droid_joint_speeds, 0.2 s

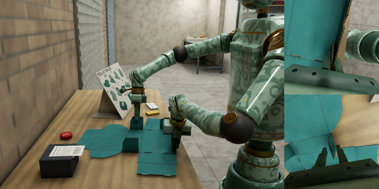R joints 81 21 -98 63 111 -76 67, 570 -124 69, 2 17 -98, -7 -98 -17, 31. L joints 47 33 -71 106 81 -90 1, 390 83 27, 2 -26 -96, -100 0 -2, 8. Torso joints 350. Base. Camera 476 1043 525, 6 -96 -27, -100 -6 0

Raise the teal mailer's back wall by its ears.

[0.00, -0.36, -0.09, -0.64, 0.17, -0.43, -0.05, 0.73, 0.00, 0.01, 0.00, 0.00, 0.00, 0.01, -0.01, 1.00, 0.000, 0.000, 0.000, 0.00]
